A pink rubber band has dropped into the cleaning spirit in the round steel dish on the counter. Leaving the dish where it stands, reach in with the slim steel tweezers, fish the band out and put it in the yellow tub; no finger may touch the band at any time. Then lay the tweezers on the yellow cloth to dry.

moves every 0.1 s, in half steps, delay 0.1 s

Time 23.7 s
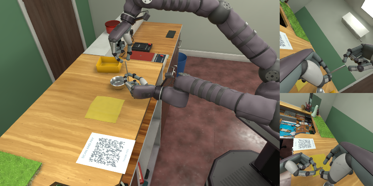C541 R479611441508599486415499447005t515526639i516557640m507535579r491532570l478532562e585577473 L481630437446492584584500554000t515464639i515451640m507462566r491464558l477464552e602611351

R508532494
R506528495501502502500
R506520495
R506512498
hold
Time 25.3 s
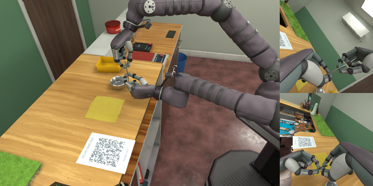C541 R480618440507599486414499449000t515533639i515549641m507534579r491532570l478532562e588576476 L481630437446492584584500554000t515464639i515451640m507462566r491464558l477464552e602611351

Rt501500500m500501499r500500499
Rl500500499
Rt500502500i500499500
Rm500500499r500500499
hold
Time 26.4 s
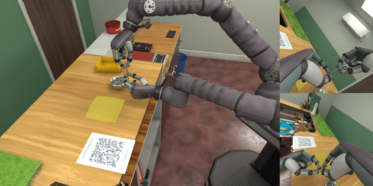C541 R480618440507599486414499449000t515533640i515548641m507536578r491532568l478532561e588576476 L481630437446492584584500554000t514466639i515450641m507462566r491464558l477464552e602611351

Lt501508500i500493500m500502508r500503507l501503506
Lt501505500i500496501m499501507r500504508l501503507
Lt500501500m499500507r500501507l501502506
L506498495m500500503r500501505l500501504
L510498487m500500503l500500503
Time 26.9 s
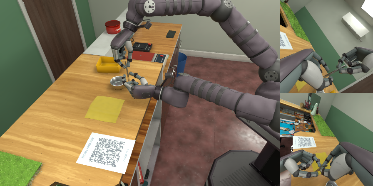C541 R480618440507599486414499449000t515533640i515548641m507536578r491532568l478532561e588576476 L481630437446492584584500554006t515474639i515442641m507464574r491468566l478468559e602611351

R502500503500502500500 L520500474m500500503r500501502l500500502
R502502509498506501500 L532500457r500500501
R498508520498514501500 L547500440m500500502r500500501
R494512531500524503500 L561496426m500501502
R489518544500534503500 L579490416
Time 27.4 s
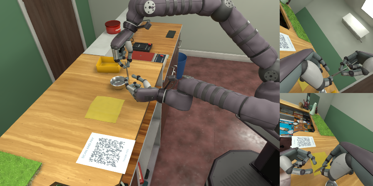C541 R479619441507599485413499451000t515533640i515548641m507536578r491532568l478532561e588576476 L485630431446492583584500555006t515474639i515442641m507464578r491468570l478468563e602608343

R485524555500542503500 L593484411
R483528562500548503500 L603478408m500500501
R481530566498550504500 L609474408
R481532566498550504500e512490498 L610472407
R481532566498550504500e508492497 L613470407
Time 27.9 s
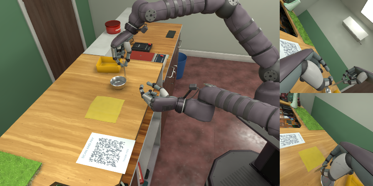C541 R475624452501599484403497478000t515533640i515548641m507536578r491532568l478532561e593572476 L503628413445492583584500555005t515474639i515442641m507465580r491468570l478468563e610598320

R481532566500550503500e502494493 L608472411
R481530563500550503500 L599474419
R483532559500548503500 L582480432
R486536552500542503500 L561482451
R490542542500532503500 L540488470
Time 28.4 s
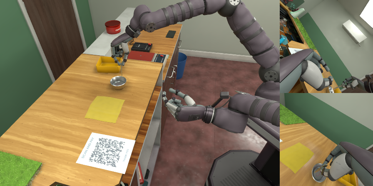C541 R471631465494598484401496513000t515533640i515548641m507536578r491532568l478532561e594570475 L523623396445492583584500555005t515474639i515442641m507465580r491468570l478468563e625587302

R492548529500522503500 L523492484
R497554518500514503500
R501550507
R502544503
R503530500
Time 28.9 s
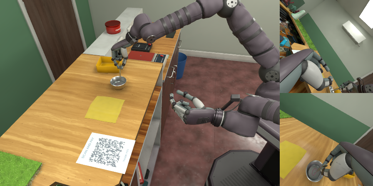C541 R468641472490598484404495529000t515533640i515548641m507536578r491532568l478532561e592571474 L528621392446492584584500554005t515474639i515442641m507465580r491468570l478468563e629584298

R503520498
hold
hold
hold
hold
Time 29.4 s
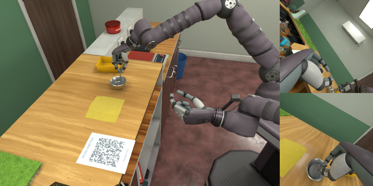C541 R468646472489598484405494529000t515533640i515548641m507536578r491532568l478532561e591571474 L528621392446492584584500554005t515474639i515442641m507465580r491468570l478468563e629584298

R504498499
R507500499
R508502501
R508502501
R506502501
R504502499
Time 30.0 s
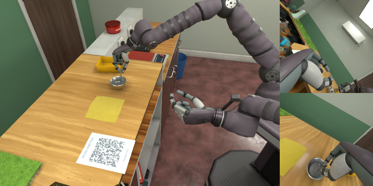C541 R469647472489598485405494529000t515533640i515548641m507536578r491532568l478532561e592571474 L528621392446492584584500554005t515474639i515442641m507465580r491468570l478468563e629584298

R503504500
R500506500
R500506500
R500506500
R503504500
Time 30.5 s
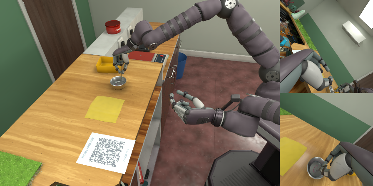C541 R469648472489598485405494529000t515533640i515548641m507536578r491532568l478532561e591571474 L528621392446492584584500554005t515474639i515442641m507465580r491468570l478468563e629584298

hold
hold
hold
hold
Rt501505498i501496498m500500499l500500499
Rt501510497i502491497m500500496r500501497l500501497
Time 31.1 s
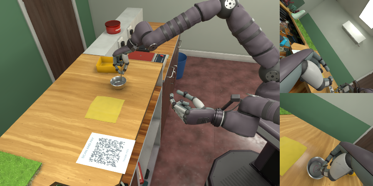C541 R469649472489598485405494529000t515533640i515548641m507536578r491532568l478532561e591572474 L528621392446492584584500554005t515474639i515442641m507465580r491468570l478468563e629584298

Rt501513495i502488494
Rm500500496r500501496l500501497
R503496498t501513496i502488495m500500496r500501497l500501497
R503490498m500500496r500501497
R503480498m500500496r500501497l500501497
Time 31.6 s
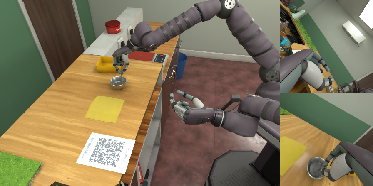C541 R469649472489598485405494529000t515535639i515547640m507536573r491534564l478533557e591572474 L528621392446492584584500554005t515474639i515442641m507465580r491468570l478468563e629584298

R502466499
R503446500t501512496i501488494m500501496r500501497l500501497e505498503
R503430500e508494504
R504422499r500501497l499501498
R504422499
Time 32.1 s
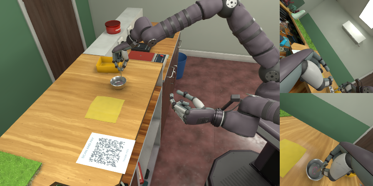C541 R469642472489598484405494529000t515535639i515547640m507537567r491535559l478535553e592571474 L528621392446492584584500554005t515474639i515442641m507465580r491468570l478468563e629585298

R503438498
R502454499
R502472499
hold
R504492499
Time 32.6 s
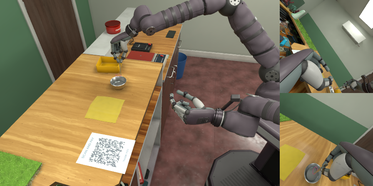C541 R469631472489598485405494529000t515535639i515547640m507537566r491536557l477535552e594569473 L528621392446492584584500554005t515474639i515442641m507465580r491468570l478468563e629584298

hold
hold
hold
R499498511500502500500
R494498525501504502500
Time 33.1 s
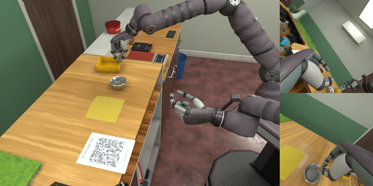C541 R469630472489598485405494529000t515535639i515547640m507537566r491536557l477535552e594569473 L528621392446492584584500554005t515474639i515442641m507465580r491468570l478468563e629584298

R486500550504508505500
R478502571503512508500
R471502595506516511500
R464502613507518512500
R462502622508520514500e469548522
